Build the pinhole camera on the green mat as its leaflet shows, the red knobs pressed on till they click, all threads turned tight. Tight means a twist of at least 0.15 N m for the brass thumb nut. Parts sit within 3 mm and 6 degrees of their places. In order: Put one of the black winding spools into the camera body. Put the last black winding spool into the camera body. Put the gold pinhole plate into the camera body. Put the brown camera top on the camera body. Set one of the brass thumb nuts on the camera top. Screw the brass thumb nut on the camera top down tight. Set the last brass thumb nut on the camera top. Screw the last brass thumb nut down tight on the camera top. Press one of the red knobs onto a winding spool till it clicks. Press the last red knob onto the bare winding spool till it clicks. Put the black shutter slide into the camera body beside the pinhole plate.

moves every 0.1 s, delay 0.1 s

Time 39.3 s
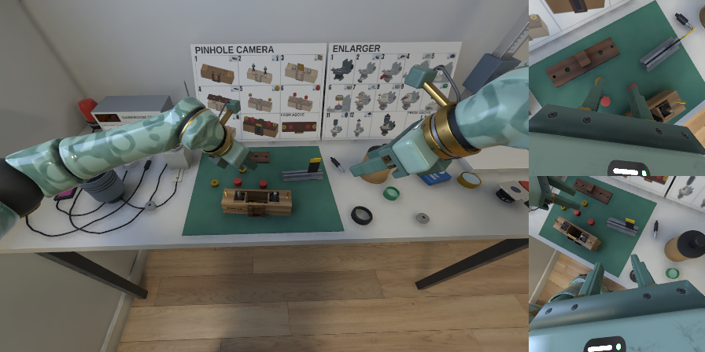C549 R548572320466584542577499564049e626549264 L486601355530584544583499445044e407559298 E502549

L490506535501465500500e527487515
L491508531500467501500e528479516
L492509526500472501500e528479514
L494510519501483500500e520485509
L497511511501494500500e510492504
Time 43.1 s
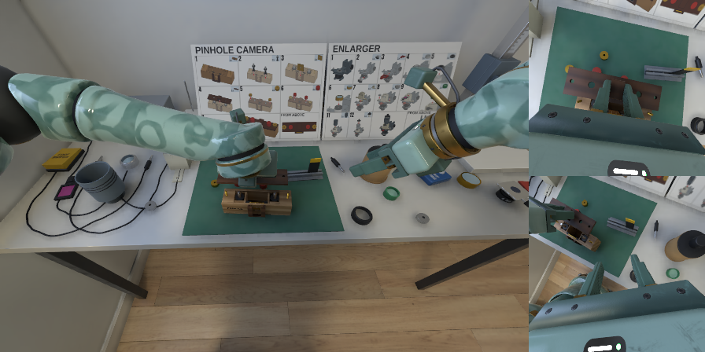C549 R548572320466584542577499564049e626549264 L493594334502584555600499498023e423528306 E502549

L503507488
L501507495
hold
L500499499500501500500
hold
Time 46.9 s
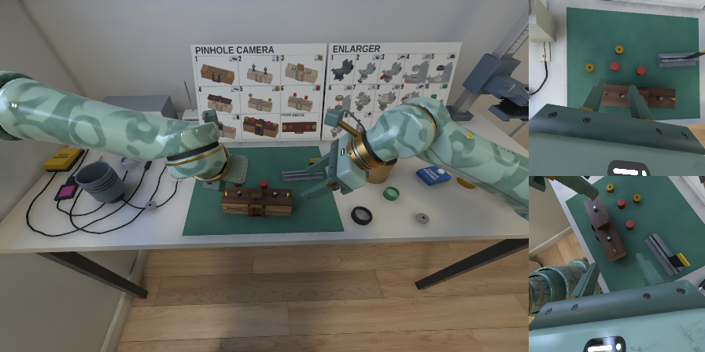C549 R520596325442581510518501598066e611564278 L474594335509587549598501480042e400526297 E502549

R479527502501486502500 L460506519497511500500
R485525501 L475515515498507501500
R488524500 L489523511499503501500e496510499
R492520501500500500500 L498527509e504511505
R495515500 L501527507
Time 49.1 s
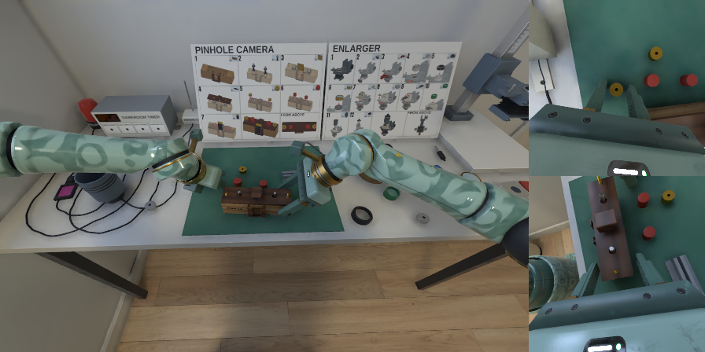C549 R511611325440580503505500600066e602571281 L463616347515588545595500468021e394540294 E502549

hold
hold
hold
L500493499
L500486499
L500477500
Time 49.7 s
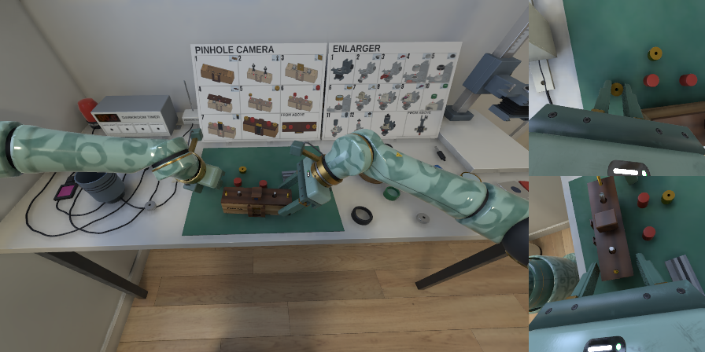C549 R511611325440580503505500600066e602571281 L463614347515588545595500469021e394538294 E502549

L500471500e498481498
L500469499
L500468499
L501469498
L503471495499502501500
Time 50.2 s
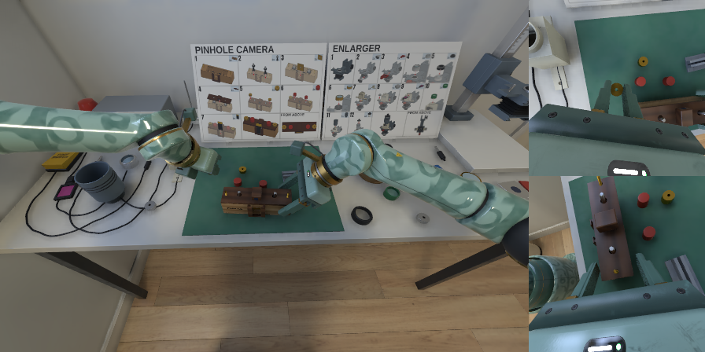C549 R511611325440580503505500600066e602571281 L463598347515588546595500469021e392529292 E502549

L508478488499511501500
L514486480500523500500
L518494474500530500500
L520498471500532500500
L518502473499531500500e496501497
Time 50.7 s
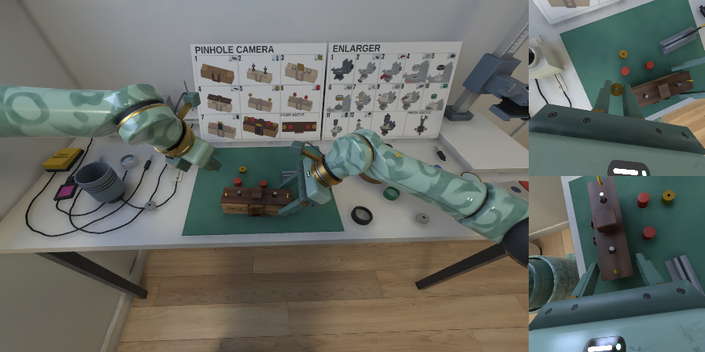C549 R511611325440580503505500600066e602571281 L470590337529588537578501438021e389526290 E502549

L515505478499527499500e499501499
L510508485500516499500
L505510492
L502507496500501500500
hold
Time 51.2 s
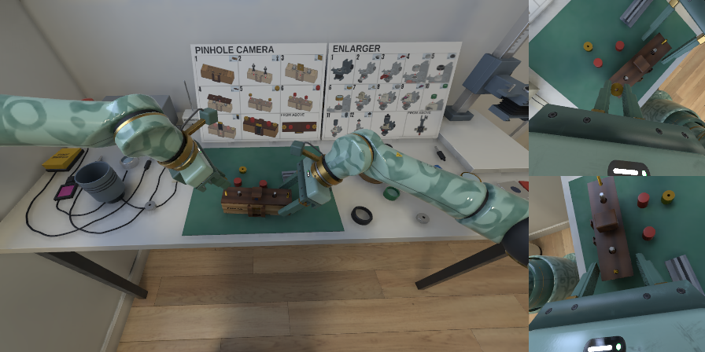C549 R511611325440580503505500600066e602571281 L476594329539588526555500417021e389528290 E502549

hold
hold
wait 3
L499500500
hold
hold
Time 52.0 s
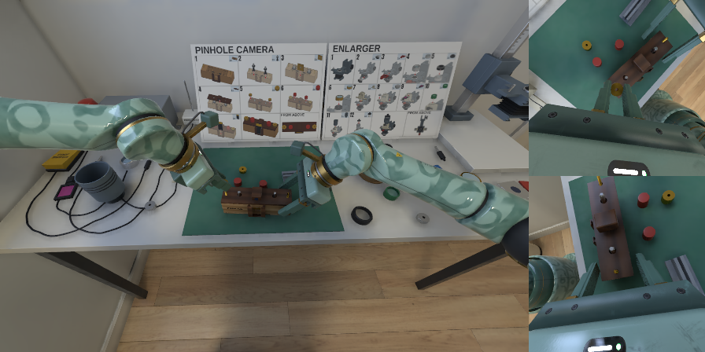C549 R511611325440580503505500600066e602571281 L475595329539588526555500417021e389528290 E502549

hold
L500501500
L500503500
L500505500
L500505499
L501505499
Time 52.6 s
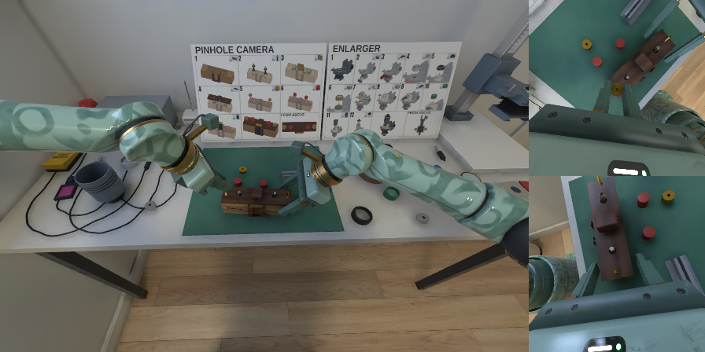C549 R511611325440580503505500600066e602571281 L475597329539588526555500417021e389529290 E502549

L501505499
L500505500
L500505500
L500505499
L500505499
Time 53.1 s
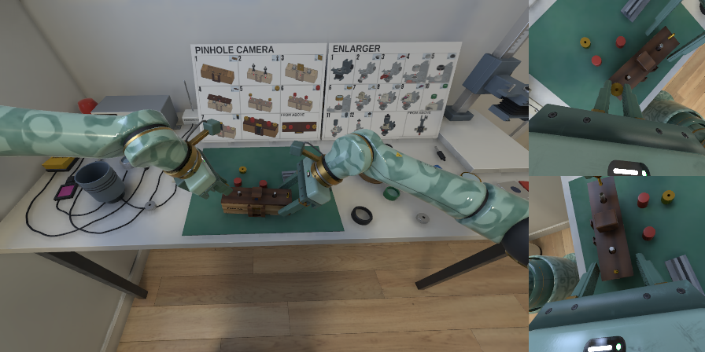C549 R511611325440580503505500600066e602571281 L476600329539588526555500417021e390531291 E502549

L499505500
L499505500
L500504500
hold
L500500499
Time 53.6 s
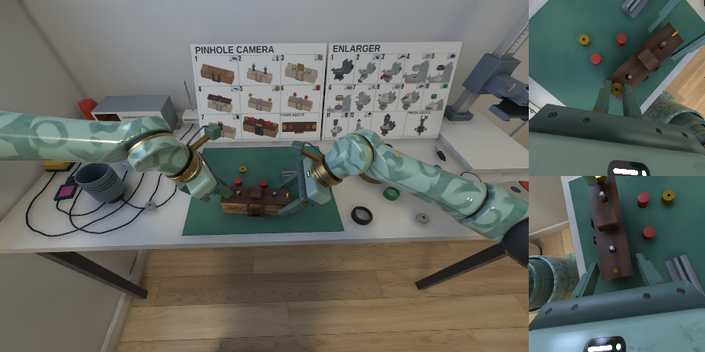C549 R511611325440580503505500600066e602571281 L475602330539588526555500417021e390532291 E502549

hold
hold
hold
L500500499500500500510
hold
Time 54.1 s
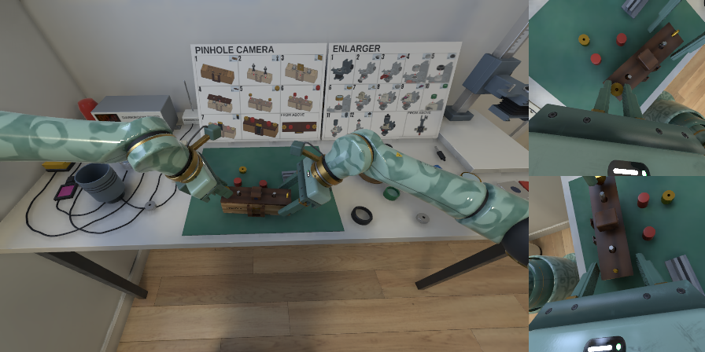C549 R511611325440580503505500600066e602571281 L475602329539588526555500417029e390532291 E502549

hold
hold
R500500500500500500460 L500500500500499500500
R500500499500500500460 L500500500498495501500
R500500499500500500460 L500500500495490503500
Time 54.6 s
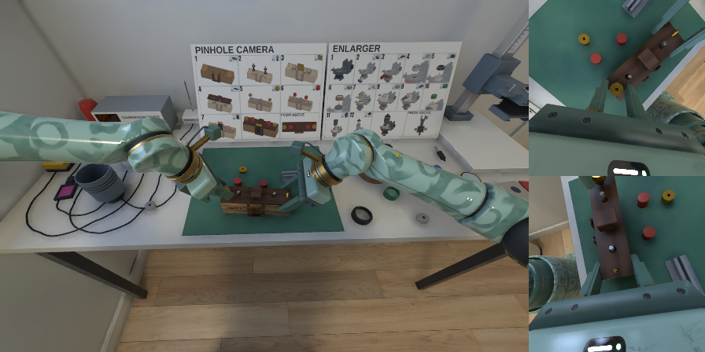C549 R511611325440580503505500600048e602571281 L475602329538589526558499418031e390532291 E502549

R500500499500500500490 L499500500493484504500
R500500499500500500490 L499500500491480505500
R500500499500500500490 L499501500490479506500e519491512
L499501499490479507500
L499500499490478507500
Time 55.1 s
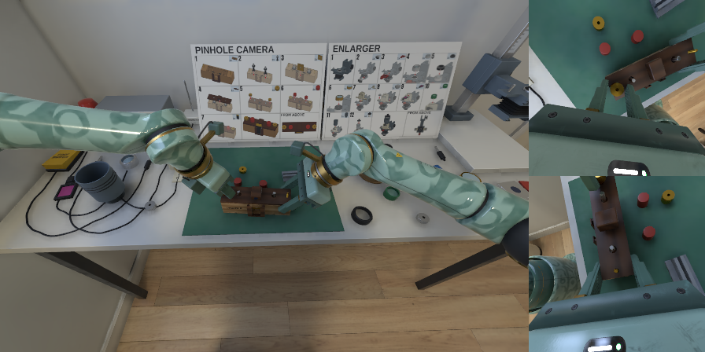C549 R511611325440580503505500600048e602571281 L475603329521596521583494444031e398529297 E502549

L499500499490478506500
L499500499490478506500
L499500498490479506500
L500500498490479506500
L500500498491481505500
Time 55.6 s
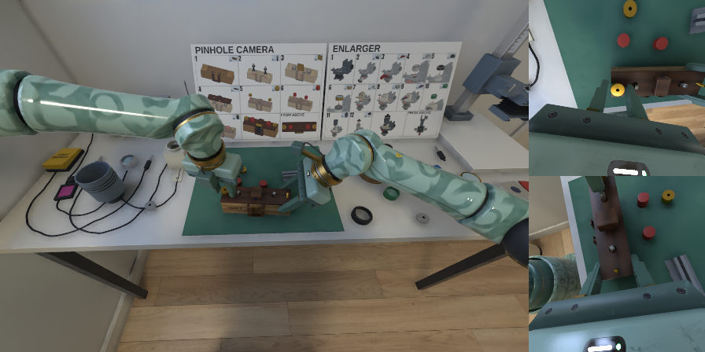C549 R511611325440580503505500600048e602571281 L475603329504600507598497482031e408528301 E502549

L500500498493485504500
L499499499496490503500
L500499499
hold
hold
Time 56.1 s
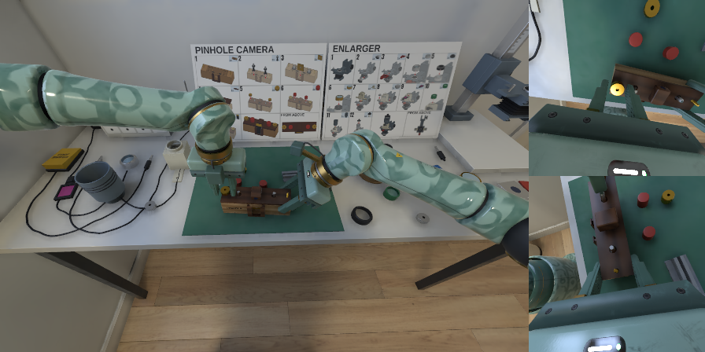C549 R511611325440580503505500600048e602571281 L475603328500600500600500498031e411528303 E502549

L500500500500514500469
L500500500500529500500
L499500500500541500500
L499500500499549500500
L500500499499554500500
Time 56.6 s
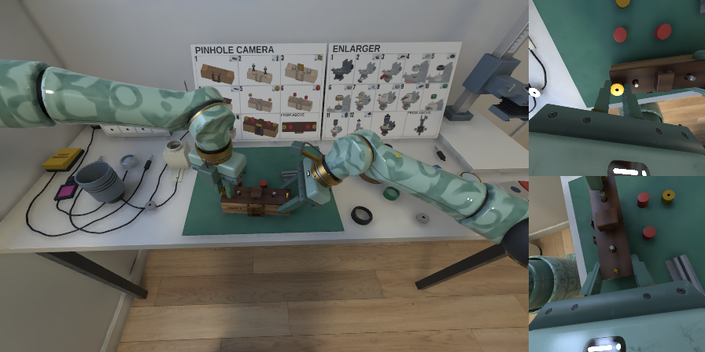C549 R511611325440580503505500600048e602571281 L475603328500600500583500445021e412526303 E502549

L500500499500555500500
L500500499500555500500
L500500499499555500500
L500500499499554500500
L500500499500554500500
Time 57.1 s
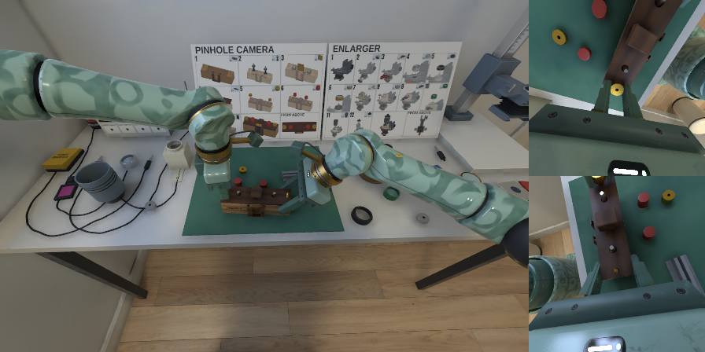C549 R511611325440580503505500600048e602571281 L475603329500600500497500400021e413523302 E502549

L500500499499555500500
L500500498499555501500
L500500498499554501500
L500500498499555500500
L499501499499555500500
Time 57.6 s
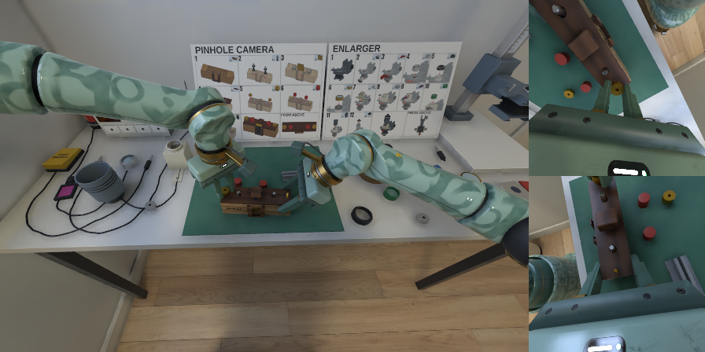C549 R511611325440580502504500600048e602571281 L475603328500600501413500450021e414520302 E502549

L499501498499554501500
L499501498499555501500e505493500
L499501498499554501500
L498501498499546501500
L498501498499535501510
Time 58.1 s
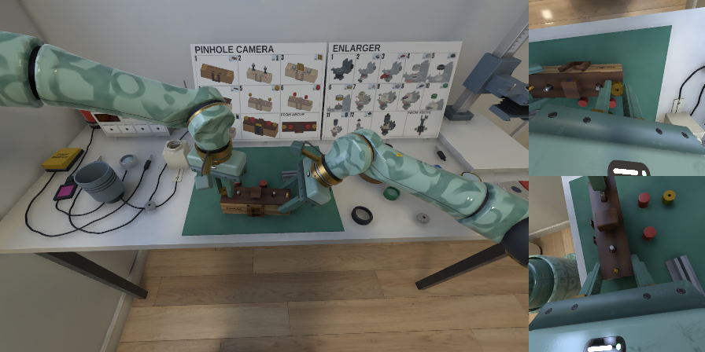C549 R511611325440580503505500600048e602571281 L475603328501600501410500543021e415517302 E502549

L498501499500520501500
L499500500500506501500
L500499500500488500500
L500499500500472500500
L500499499500458500500
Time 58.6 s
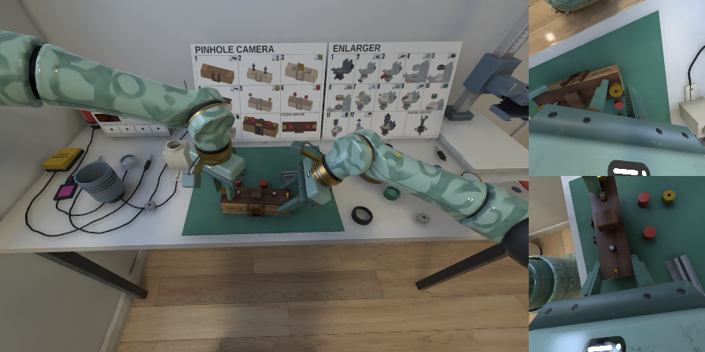C549 R511611325440580503505500600048e602571281 L475603328500600500409500541031e415517302 E502549

L500499500501448500500
L500500499501444500500
L500500499500444500500
L500499500500444500500
L500499500501443500500
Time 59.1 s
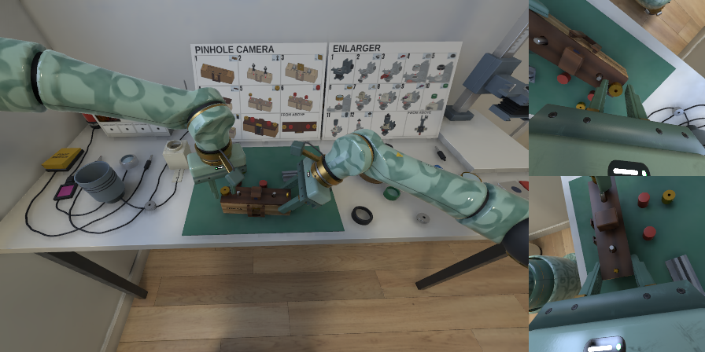C549 R511611325440580503505500600048e602571281 L475603328499600500417499445031e414520302 E502549

L501499499501444500500
L501500499501444500500e499502500
L500500500501444500500
L500499500501444499500
L500499500501444499500
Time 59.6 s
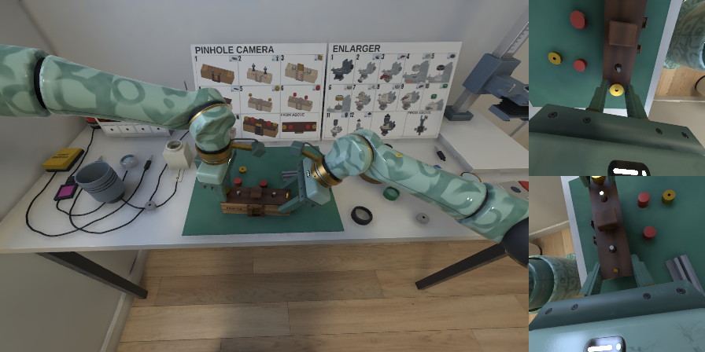C549 R511611325440580503505500600048e602571281 L475603328500600500505500400031e413522302 E502549

L500500499500443500500
L501500499500443500500
L500500500500444500500
L500499500501444500500
L500499500501444500500
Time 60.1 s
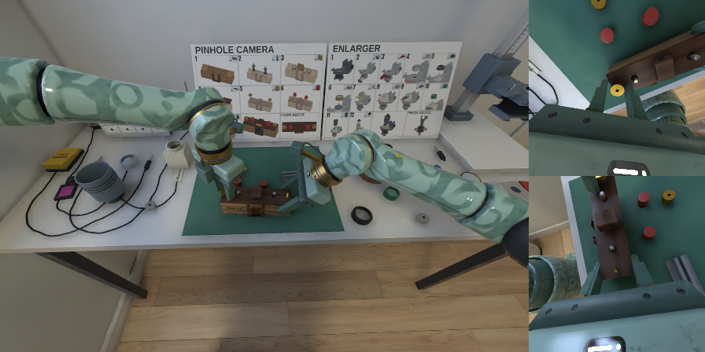C549 R511611325440580503505500600048e602571281 L475603328500600500589500455031e412526303 E502549

L501500499501444500500
L500500499500443500500e498506500
L500499500500443500500
L500499500500444500500
L501500500501444500500
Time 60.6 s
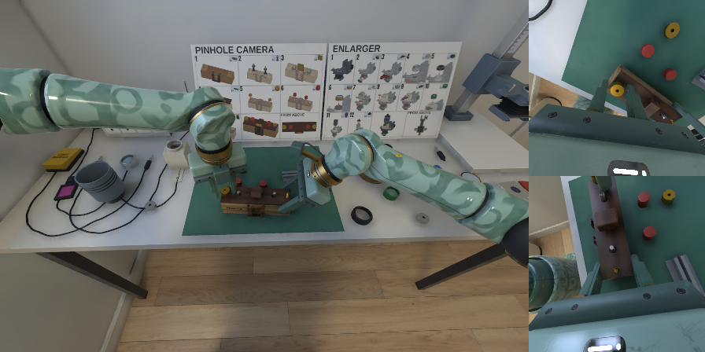C549 R511611325440580503505500600048e602571281 L475603328500600500584500555031e410530303 E502549

L501500499501444500500
L500499499501444500500
L500499499500444499500
L500500500500444499500e499508500
L500500500500445500500
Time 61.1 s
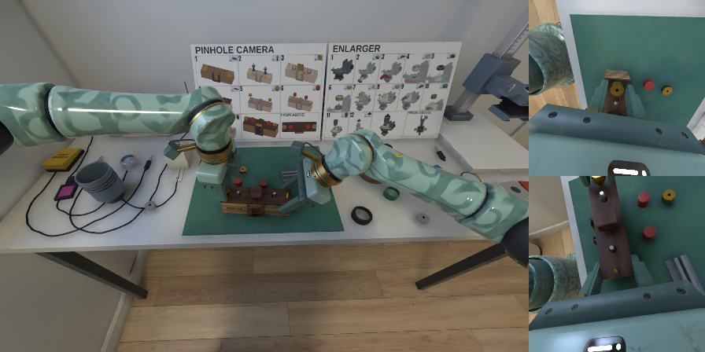C549 R511611325440580503505500600048e602571281 L475604328500600500495500600031e409536302 E502549

L501499500500453500500
L500499499500464500500
L500500500500480500500
L500500500500493500500
hold
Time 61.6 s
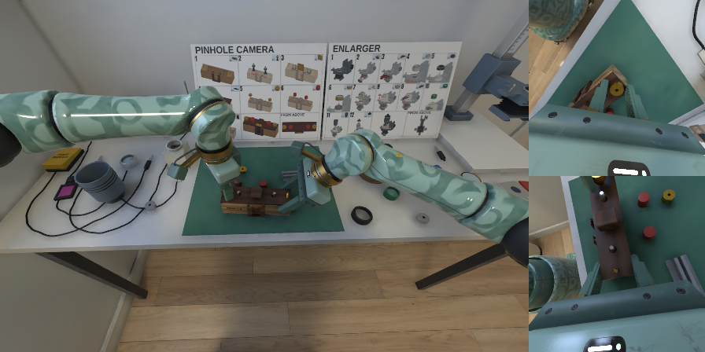C549 R511611325440580503505500600048e602571281 L475604328500600500444500583031e409539302 E502549

hold
L500499499500514500469
L500500499500530500500
L500500499500543500500
L500500499500552500500
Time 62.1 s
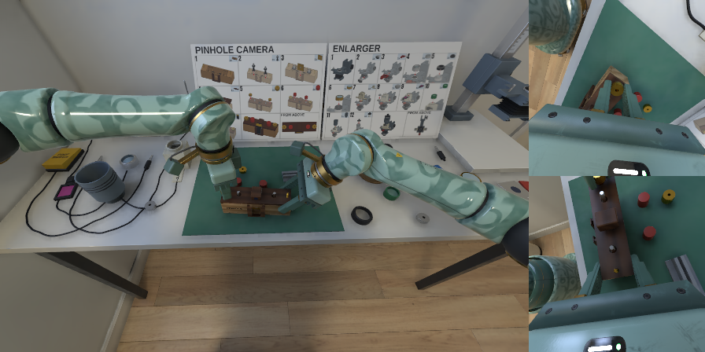C549 R511611325440580503505500600048e602571281 L475603328500600500478500598021e409537302 E502549

L500500499500556500500
L500500499500556501500
L500500499500556501500
L500500499500556500500
L499500499499557500500
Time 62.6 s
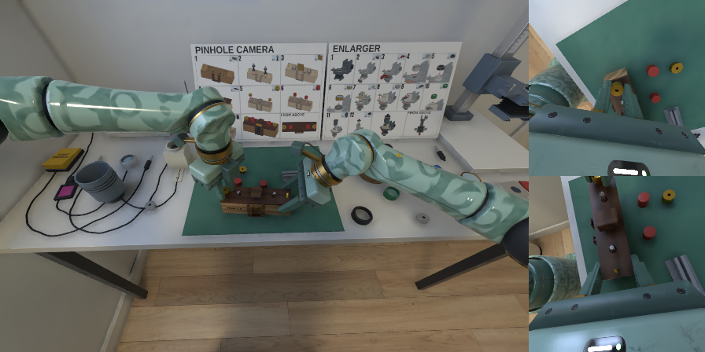C549 R511611325440580503505500600048e602571281 L475603328500600500573500568021e410532303 E502549

L499500499499557501500
L499501500500556501500e504488500
L499501500500553501500
L499501500500540501500
L499501500500527501500
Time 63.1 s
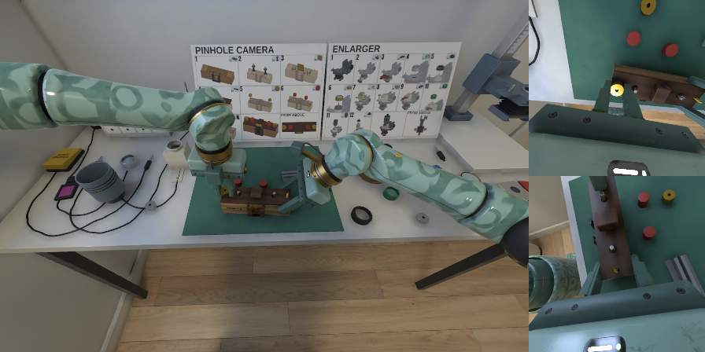C549 R511611325440580503505500600048e602571281 L475604328500600500598500480021e411527303 E502549

L499501500500521500500
L499501500500519500500
L499501500500518501500
L499501499500521501500
L499501499500534500500
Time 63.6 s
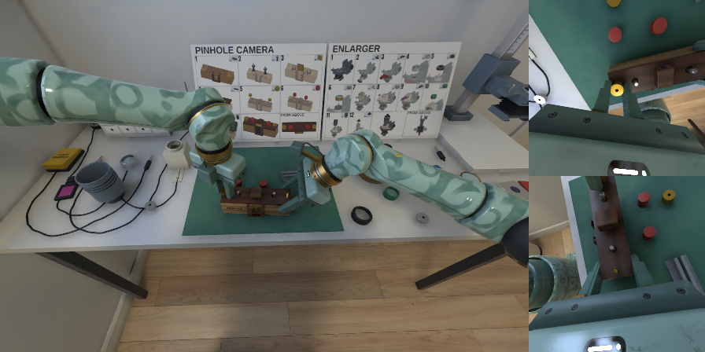C549 R511611325440580503505500600048e602571281 L475603328500600500584500445021e412525303 E502549

L499501499500548501500
L499501499500554501500
L499501499499553501500
L499501499499541501500
L499501499500527500500
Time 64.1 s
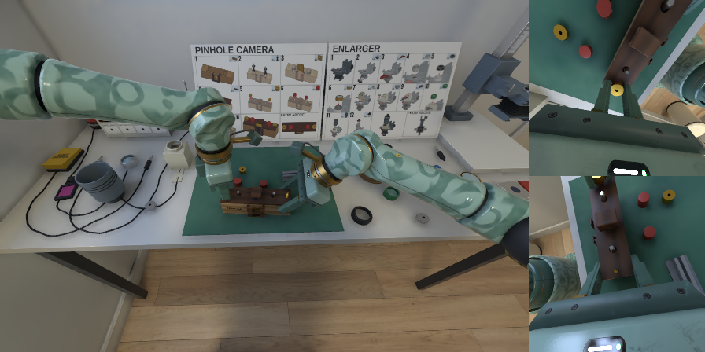C549 R511611325440580503505500600048e602571281 L475603328500600500511500401021e413523302 E502549

L499501499500520500500
L499501499499518500500
L499501499499518500500
L499501499500521501500
L499501499500534501500
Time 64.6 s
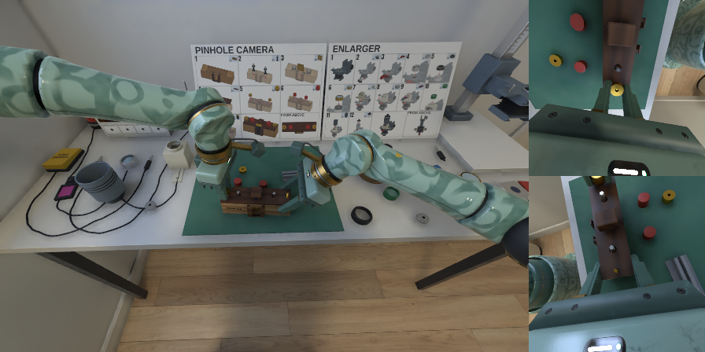C549 R511611325440580503505500600048e602571281 L475603328500600501474501403021e413522302 E502549

L499501499499548501500
L499501499499555501500
L499501499499554500500
L499501499499540500500
L499501499500526501500
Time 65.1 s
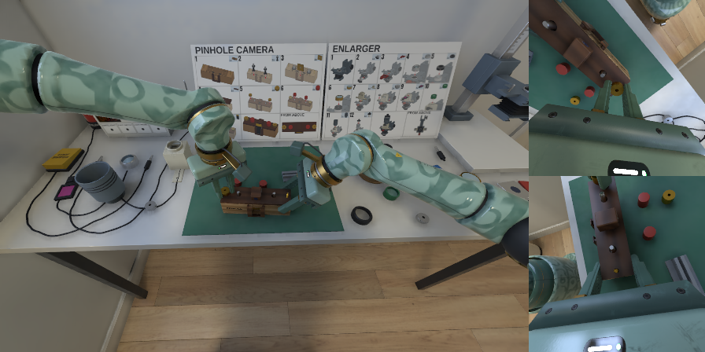C549 R511611325440580503505500600048e602571281 L475603329501600500409501458021e414520302 E502549

L499501499500520501500
L499501499499519501500
L498501499499519501500
L498501499500521501500
L498501499500534501500
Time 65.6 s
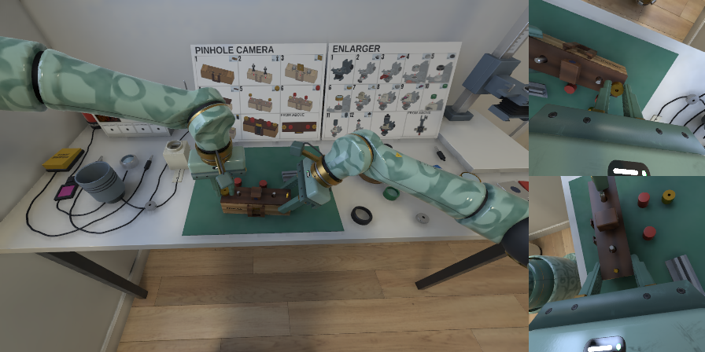C549 R511611325440580503505500600048e602571281 L475603329500600500400500495021e415519302 E502549

L498501499499546501500
L498501499499545501500
L498501499500536501510
L498501499500521501500
L499500500500505500500
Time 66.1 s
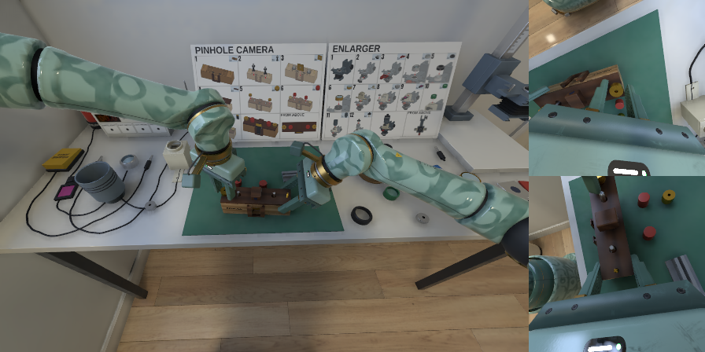C549 R511611325440580503505500600048e602571281 L475604328500600500419500558031e416518302 E502549

L500499500500487500500
L500500500500472500500
L501500499500458500500e500500500
L501499499500449500500
L500499499501445500500
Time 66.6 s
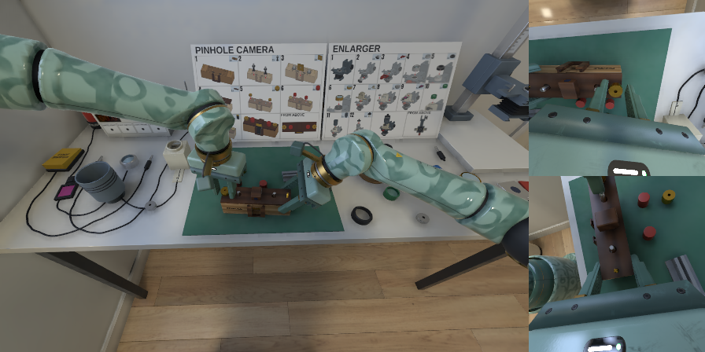C549 R511611325440580503505500600048e602571281 L475604328500600500400500506031e415518302 E502549

L500500500501443500500
L500499500501444500500
L500499500500443500500
L500499499500444500500
L500500500501444500500
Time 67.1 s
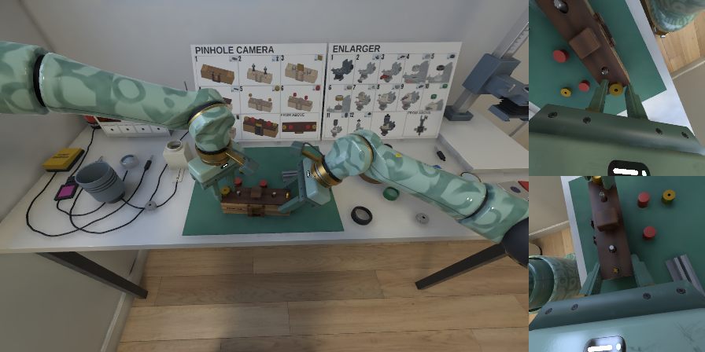C549 R511611325440580503505500600048e602571281 L475604328500600500445500416031e414521302 E502549

L500500500501444500500
L501499499501444500500
L501499499501443500500e498503500
L500499499500444500500
L500499500500444499500
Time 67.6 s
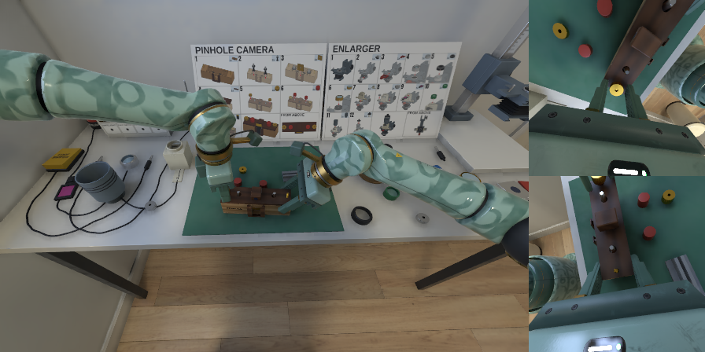C549 R511611325440580503505500600048e602571281 L475604328499600500545500410031e413524303 E502549

L500500500501443500500
L500500499501444500500
L501499500501444500500
L500499500500443500500
L500500500500444500500e498505500
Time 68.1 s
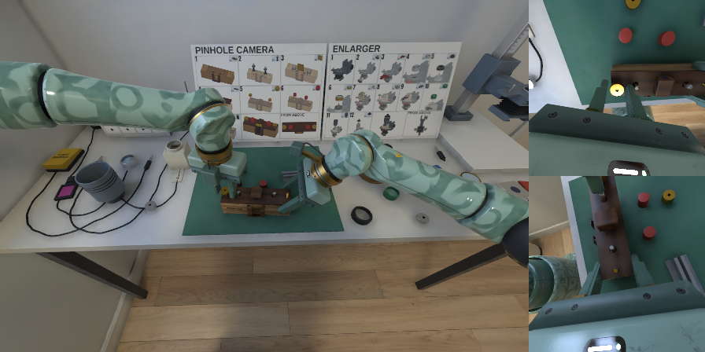C549 R511611325440580503505500600048e602571281 L475604328500600500600500494031e411528303 E502549

L500500500501444500500
L500499499501444500500
L500499499500443500500
L501499500500443500500
L501500500500444500500
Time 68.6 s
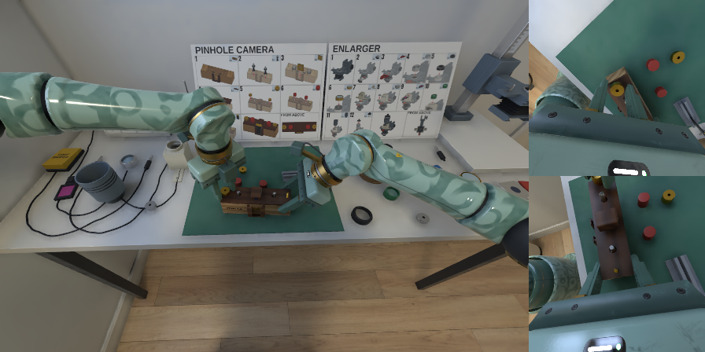C549 R511611325440580503505500600048e602571281 L475604328500600500555500583031e410532303 E502549

L500500499501444500500
L500499499501444500500
L501499500500445499500e499508500
L500499500500453499500
L500500500500464500500
